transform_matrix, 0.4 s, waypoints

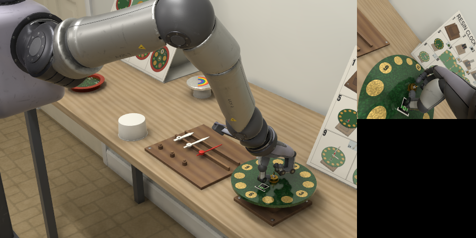R 427 -361 63, 0 0 -100, 100 -7 0, 13, tips 14 21 90, 14 57 92, 6 36 62, -8 34 55. Base. Camera -325 -1058 747, 52 72 -47, 80 -60 -4
matrix: 0.071 0.997 0.001 0.427 0.997 -0.071 0.002 -0.361 0.002 0.001 -1.000 0.063; gripper: 0.013; thumb: 0.014 0.021 0.090; index: 0.014 0.057 0.092; middle: 0.006 0.036 0.062; ring: -0.008 0.034 0.055
base: 0.000 0.000 0.000

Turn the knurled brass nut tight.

matrix: -0.646 0.764 0.000 0.427 0.764 0.646 0.004 -0.361 0.003 0.002 -1.000 0.061; gripper: 0.014
